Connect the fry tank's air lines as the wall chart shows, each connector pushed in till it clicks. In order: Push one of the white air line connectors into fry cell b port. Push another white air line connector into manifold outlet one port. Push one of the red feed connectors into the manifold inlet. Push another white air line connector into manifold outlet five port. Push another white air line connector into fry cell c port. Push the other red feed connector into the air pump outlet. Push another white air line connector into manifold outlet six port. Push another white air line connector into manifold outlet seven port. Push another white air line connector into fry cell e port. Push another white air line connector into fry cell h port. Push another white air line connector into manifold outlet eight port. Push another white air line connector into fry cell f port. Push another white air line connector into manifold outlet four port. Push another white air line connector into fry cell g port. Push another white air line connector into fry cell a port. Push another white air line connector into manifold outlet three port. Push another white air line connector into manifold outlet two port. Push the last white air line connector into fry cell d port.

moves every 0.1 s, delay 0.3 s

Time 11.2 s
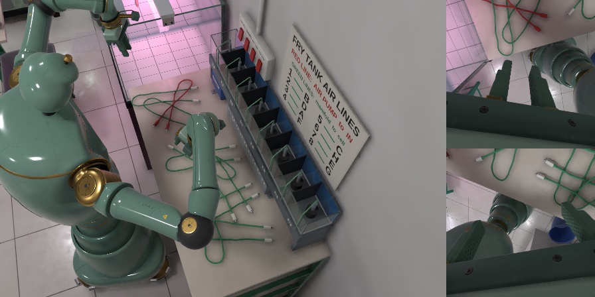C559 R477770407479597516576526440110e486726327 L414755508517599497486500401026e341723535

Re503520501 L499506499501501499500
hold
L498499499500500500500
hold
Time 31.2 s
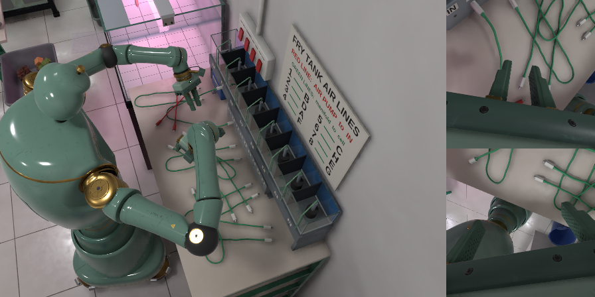C559 R477779407479597516576526440110e488741328 L475804482530583454438480424026e389772523

L470508499504534494500
L471517499503533493500
L475532500502528495500
L481544501501521496500
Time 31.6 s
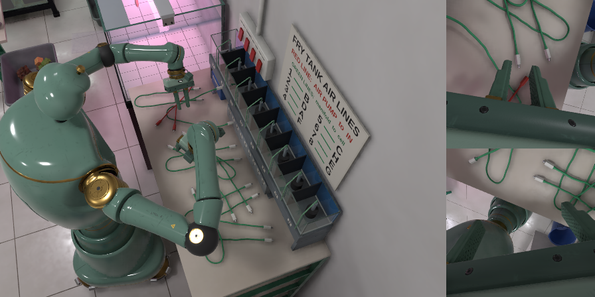C559 R477779407479597516576526440110e488741328 L462805483512585449408491462026e386772525

L488543500500513498500
L493533500500507499500
L497518500
L499506500501501500500
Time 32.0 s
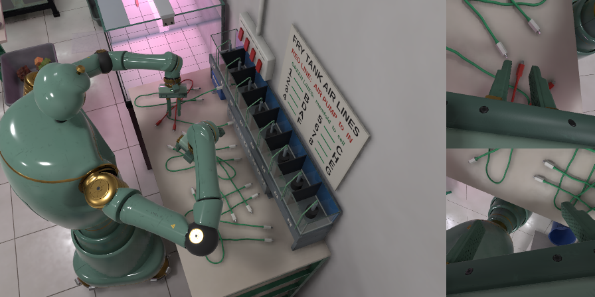C559 R477779407479597516576526440110e488741328 L452821483500585448400499499026e382781524

hold
hold
L498513498502500500500
L497525497503501500500
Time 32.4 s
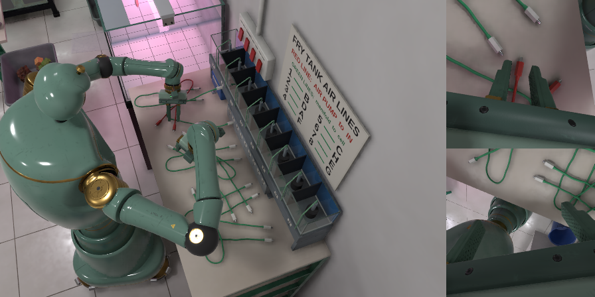C559 R477779407479597516576526440110e488741328 L451828483498586448400500504026e381786522

L498527497
L499523498501500499500
L499513499
hold
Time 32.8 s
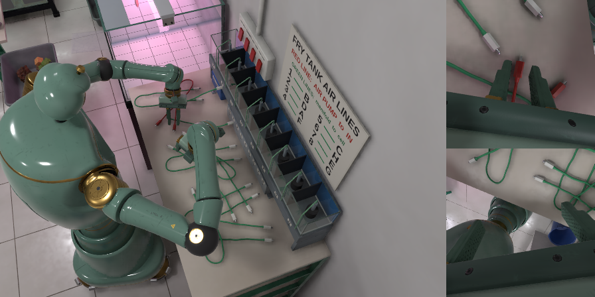C559 R477779407479597516576526440110e488741328 L450835482497587451400499505026e380788520

hold
L500499500500500500474
hold
hold
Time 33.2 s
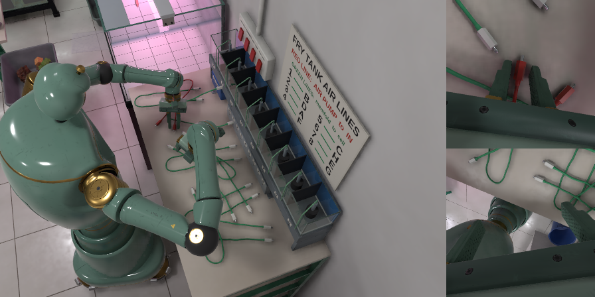C559 R477779407479597516576526440110e488741328 L450840482498587451400500505026e380792519

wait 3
L500487500
L500474500
L499466500
L500463499500499501500
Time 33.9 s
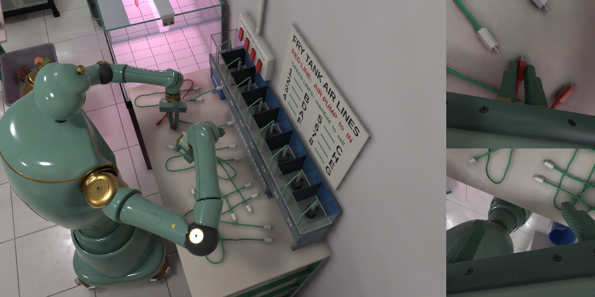C559 R477779407479597516576526440110e488741328 L450839482498587451400500505012e380792519

L505461500500493501500
L511463500499486500500
L517474501499478500500
L521486502499471500500
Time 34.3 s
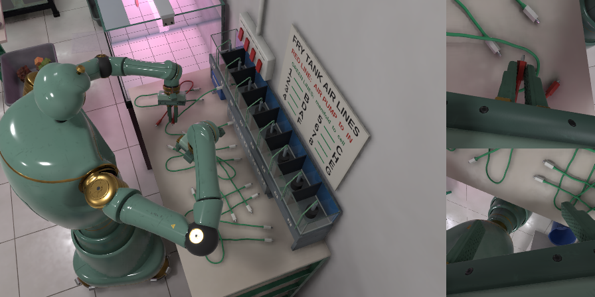C559 R477779407479597516576526440110e488741328 L450826482498587452400500504012e381784522

L524494502499469499500
L524497502499468499500
L524498502499468499500
L523498503499468498500
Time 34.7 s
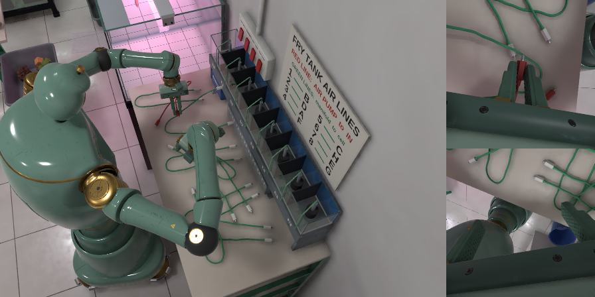C559 R477779407479597516576526440110e488741328 L458814482513587453404499472012e381779525

L523498503500468498500e505504496
L523499503500468499500
L523499503500468499500
L523498503500468499500
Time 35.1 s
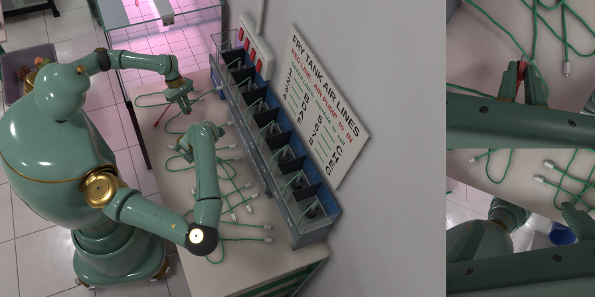C559 R477779407479597516576526440110e488741328 L469813483535586464429499430012e381779525

L523498503500468499500
L523498503500468499500
L523500503500468499500
L523502504501469499500
